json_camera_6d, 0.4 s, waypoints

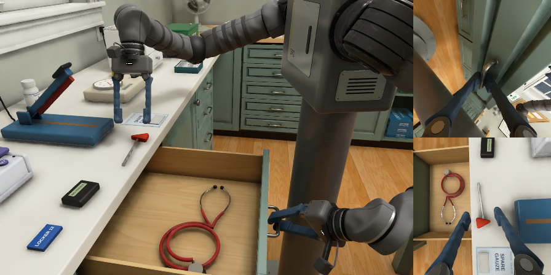R -199 -53 819, -2 100 7, -100 -2 8, 61. L 173 207 752, -57 19 80, -61 -74 -27, 7. Camera 588, -2 -88 -47
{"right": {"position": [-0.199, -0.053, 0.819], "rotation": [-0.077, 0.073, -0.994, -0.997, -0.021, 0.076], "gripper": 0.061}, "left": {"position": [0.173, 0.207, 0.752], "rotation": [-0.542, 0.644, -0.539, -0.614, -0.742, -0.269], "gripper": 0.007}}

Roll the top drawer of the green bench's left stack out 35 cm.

{"right": {"position": [-0.201, 0.003, 0.824], "rotation": [-0.086, 0.069, -0.994, -0.996, -0.031, 0.084], "gripper": 0.028}, "left": {"position": [0.176, 0.206, 0.747], "rotation": [-0.543, 0.646, -0.537, -0.617, -0.740, -0.266], "gripper": 0.025}}
